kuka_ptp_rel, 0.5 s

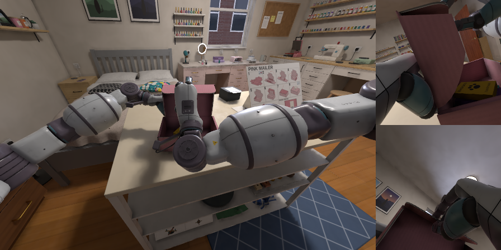R joints 136 29 -109 129 -31 -102 102, 746 52 1013, 98 8 -17, 17 1 99, 5, tips 22 49 153, 30 75 156, 6 75 156. L joints 106 45 -59 85 134 -59 -51, 819 87 863, -10 -60 -80, -25 79 -56, 9, tips 21 -43 153, 29 -72 154, 6 -73 155. Torso joints 218. Base. Head 4 34. Camera 286 6 1180, 83 6 -56, 7 -100 0

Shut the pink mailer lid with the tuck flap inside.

R: PTP_REL {A1 4.08, A2 1.89, A3 10.57, A4 5.50, A5 23.42, A6 1.76, A7 -5.23}
R: GRIP(41.0)
R: SET_thumb({thumb_x 0.0, thumb_y -21.2, thumb_z -0.2})
R: SET_index({index_x -1.2, index_y 17.8, index_z -2.7})
R: SET_middle({middle_x 0.0, middle_y 14.9, middle_z -1.8})
L: PTP_REL {A1 0.10, A2 0.03, A3 0.01, A4 0.07, A5 -0.01, A6 0.01, A7 0.10}
L: GRIP(11.4)
L: SET_thumb({thumb_x -0.4, thumb_y 1.2, thumb_z 0.0})
L: SET_middle({middle_x 0.0, middle_y -1.0, middle_z -0.3})
SET_torso({t1 -0.8})
